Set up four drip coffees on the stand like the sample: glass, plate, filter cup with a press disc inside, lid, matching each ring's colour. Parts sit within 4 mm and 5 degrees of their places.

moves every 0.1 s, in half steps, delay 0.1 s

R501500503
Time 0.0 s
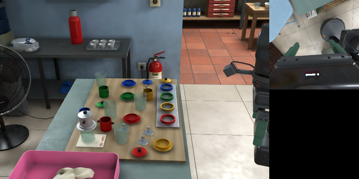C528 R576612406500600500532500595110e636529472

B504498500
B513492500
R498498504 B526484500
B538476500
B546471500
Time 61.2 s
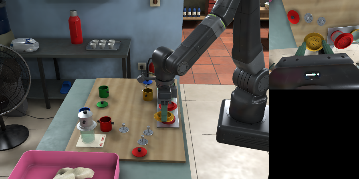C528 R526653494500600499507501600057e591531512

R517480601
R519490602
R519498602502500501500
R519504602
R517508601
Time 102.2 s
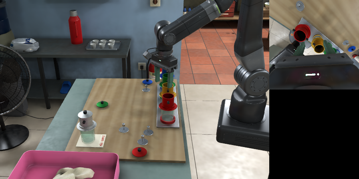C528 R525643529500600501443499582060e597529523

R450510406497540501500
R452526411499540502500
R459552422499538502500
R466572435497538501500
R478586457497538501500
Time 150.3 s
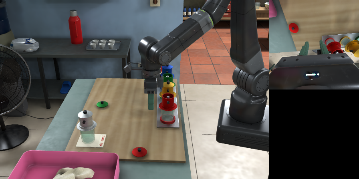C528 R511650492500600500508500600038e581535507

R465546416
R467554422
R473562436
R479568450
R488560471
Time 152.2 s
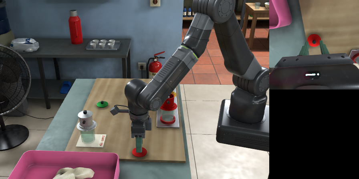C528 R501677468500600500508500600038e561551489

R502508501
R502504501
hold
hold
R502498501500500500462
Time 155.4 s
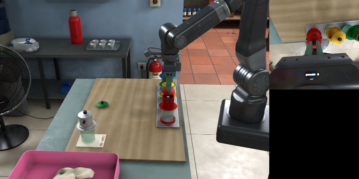C528 R532643520500600500508500600013e605527523

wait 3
R500500500
hold
R500500500
hold
hold
R502508501
R502514501
R502520501
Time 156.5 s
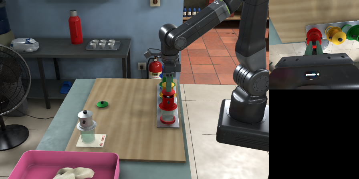C528 R532645520500600500508500600013e604528523

R502520501
R500516500
R500508500500500500516
hold
R502500501
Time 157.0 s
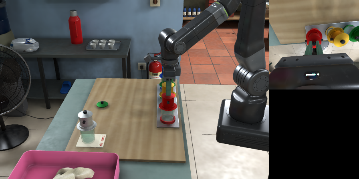C528 R532648520500600500508500600013e601528522

hold
hold
hold
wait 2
R502484501
R496468503
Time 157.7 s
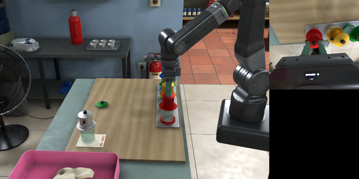C528 R532647520500600500508500600029e602528522

R478464511
R457470522500500500509
R431490536
R413510545
R405526547
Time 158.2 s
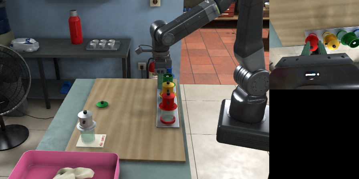C528 R518642527500600500508500600032e593530523

R406532546
R408534547
R410536547
R410536547
R411536546
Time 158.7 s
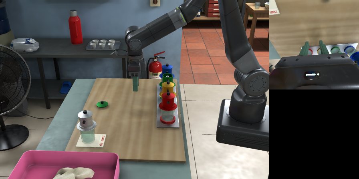C528 R493652540501600500508500600038e567540525

R411536546
R411538546
R411540546
R414542543
R420544541
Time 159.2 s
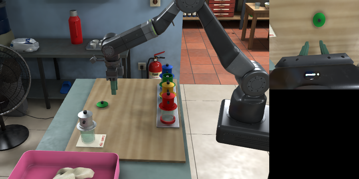C528 R469662552501600500507500600038e545556531

R430546535
R450544526
R472536515
R490520506
R499506502
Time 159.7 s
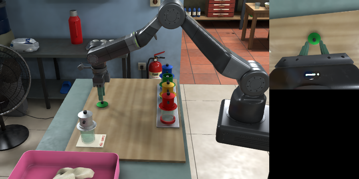C528 R457673558500600500507500600038e534568534

hold
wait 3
R503496499
hold
hold
hold
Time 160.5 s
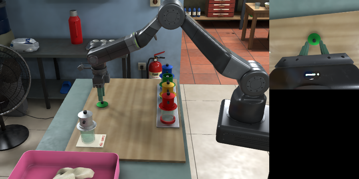C528 R457673557500600500508500600038e534568534

R502512501
R502524501
R502526501
R502520501
R504514500
R504510500
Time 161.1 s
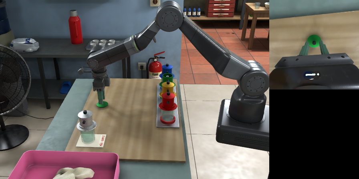C528 R457678558500600500508500600038e532571534

hold
hold
R502498501500500500463
hold
hold
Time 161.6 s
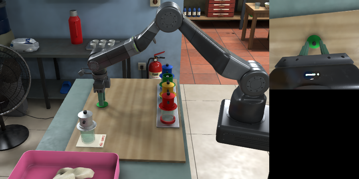C528 R457679558500600500508500600037e532571534

hold
hold
hold
R501496498
R501486498
R504472500
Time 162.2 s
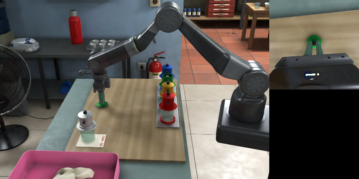C528 R457678557500600500508500600013e532570534

R520458504
R539452507
R564446511
R583444514
R595444516
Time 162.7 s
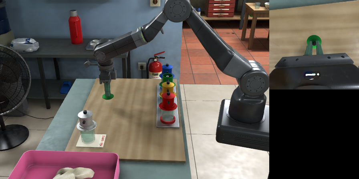C528 R469666560500600500508500600013e544557535

R598448515
R598450515
R598450515
R600450516
R600452516
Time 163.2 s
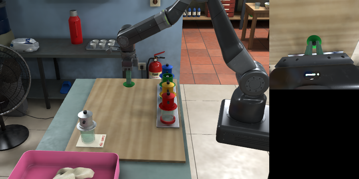C528 R495653564500600500508500600013e566541535

R600452516
R599452514
R601456514
R600462516
R600472516
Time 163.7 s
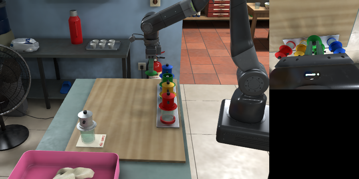C528 R521641568499600500507500600013e590531534

R594486515
R567510510
R536526505
R512522502
hold
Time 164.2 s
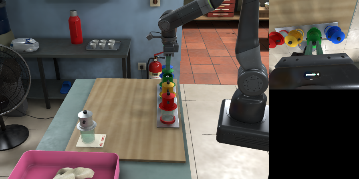C528 R536643570500600500507500600013e600528533

hold
R501498498
hold
hold
R500500500
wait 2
R501500498
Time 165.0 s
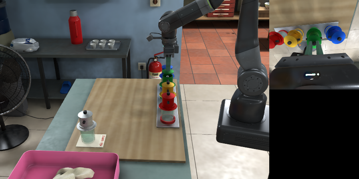C528 R536643570500600500508500600013e599528533

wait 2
R500506500
R501514498
R501520498
R501520498
R500514500
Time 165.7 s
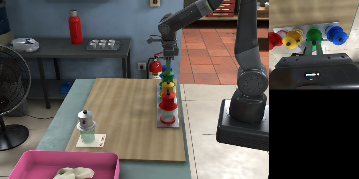C528 R536647570500600500508500600013e597529534

R500508500500500500516
R502504501
hold
hold
hold
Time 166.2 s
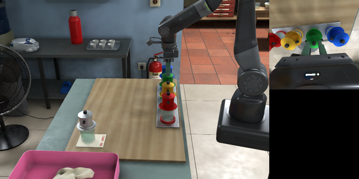C528 R536648570500600500508500600029e596529534

hold
R501484498
R501466498
R504448500
R509436500500500500540
R522420498500500500540
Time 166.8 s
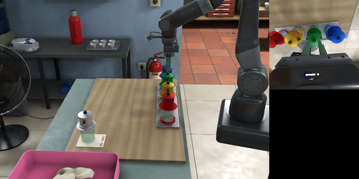C528 R537638570500600500508500600029e603528532

R533412497500500500540
R547416496500500500540
R556430496500500500540
R552450496500500500540
R538468497498500499540
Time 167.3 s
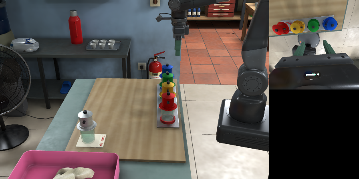C528 R549619569499600500508500600069e623526525

R519484499499500497540
R506496501501500498540
R500500500500500500540
R500500500500500500540
R500500500500500500532
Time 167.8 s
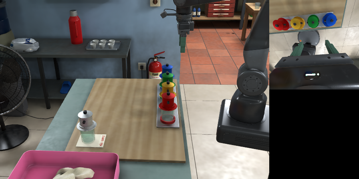C528 R551617569500600500508500600100e626527524

hold
hold
hold
hold
hold
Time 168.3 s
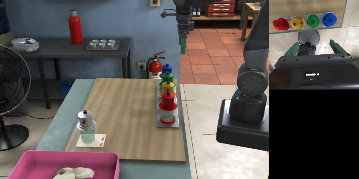C528 R551617569500600500508500600110e625527524

hold
hold
hold
hold
hold
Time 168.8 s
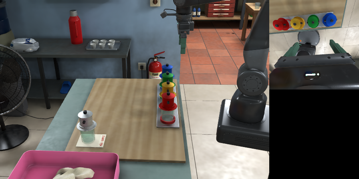C528 R551617569500600500508500600110e625527524

done
